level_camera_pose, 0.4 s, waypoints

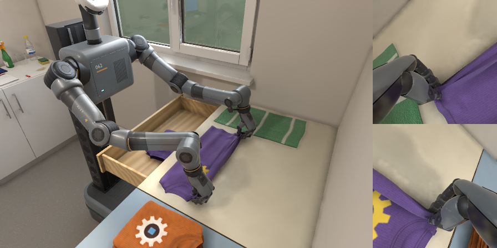R 30 751 610, -30 93 20, 78 36 -51, 0, tips 17 36 124, 24 52 125, 6 54 125, -13 47 121. L 260 750 973, -30 94 19, -79 -35 51, 0, tips 16 -38 124, 24 -53 125, 6 -53 125, -13 -47 121. Base. Camera 911, -1 57 82, 100 2 0
R507688402470593520578536449000t500500500i500500500m500500500r500500500 L565688493470594519421465551000t500500500i500500500m500500500r500500500 B500500500

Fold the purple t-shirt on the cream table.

R507687402466591523577541451000t501506496i500505499m500507498r498518502 L565687493465591522423459549000t502494496i501494500m500492499r499487501
